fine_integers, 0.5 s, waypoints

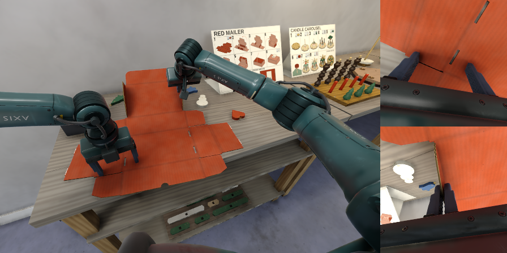R 682 -149 114, 62 -1 -79, 2 100 1, 6. L 452 98 16, 10 2 -99, 20 -98 0, 90. Base. Camera 111 -24 409, 74 -21 -64, -28 -96 0
68185,-14906,11383,321,24749,-24,558,45215,9775,1591,-31128,-3110,-1585,8968,0,0,0

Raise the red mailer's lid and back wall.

68315,-15064,11408,143,24724,-102,3496,44655,9330,885,-31110,-3308,-1486,8960,-11,-3,2
